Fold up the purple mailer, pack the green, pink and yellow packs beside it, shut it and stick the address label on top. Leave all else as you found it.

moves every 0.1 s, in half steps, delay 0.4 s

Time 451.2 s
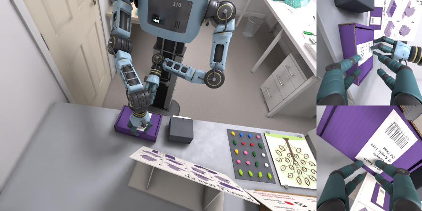C554 R495681340502600494588501547025t518479631i519521631m481521631r481479631e466620414 L502670376478546414489411456038t519527631i519473631m481472631r481527631e581636390

R497498503503504499500i500501500 L518498497501502498500t500506500i500494500m500494500r500507500
R498484508504508499500 L538496491501506498500t500516500i500484500m500485500r500516500
R500480521504510499500 L570490485501508498500m500485500
R506480533504510501500t500499500 L593486479502510501500
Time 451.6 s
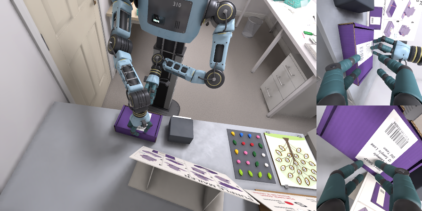C554 R495681340502600494588501547024t519480631i519520631m481521631r481479631e466620414 L502670376478546414489411456038t519527631i519473631m481472631r481527631e581636390

R511488550502512501500t500504498 L603480474
R513496557502514501500t500506498 L602476463503504503500
R508506549 L594472450506496506500
R504514533 L585468437508492509500r500501500e596422501
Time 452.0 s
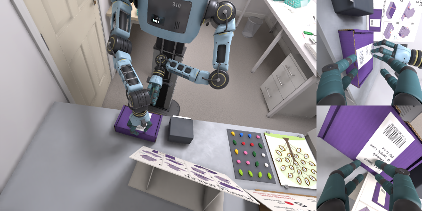C554 R494679341502600496590500544031t518473633i519520631m481521631r481479631e465621414 L507670374476546415487411455060t519539631i519462631m481462631r481538631e588634388

R501520517501504498500 L577466428510486509500e585422504
R501522509 L574464425509484511500e577422510
R500520506 L569464429509484511500
R499514504500500500500 L562466436507484511500
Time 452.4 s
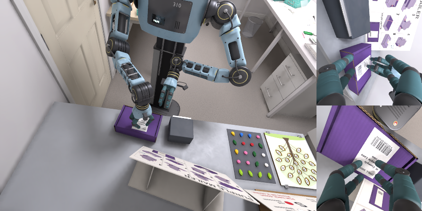C554 R496678349501600496593501537027t518478632i519521631m481521631r481479631e462627420 L525666369473548417487412454069t519543631i519458631m481457631r481542631e608623386

R499512504 L550470449506488508500
R499508504 L538478460505490506500
R500496506 L522488476
R499482508
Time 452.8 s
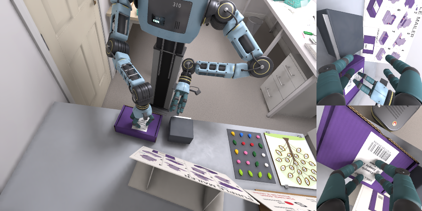C554 R497681351501600497593500536026t518479631i519521631m481521631r481479631e462629421 L538660356476551418497415448069t519543631i519457631m481457631r481543631e623610388

R501476517
R504476527
R507486536
R509496538
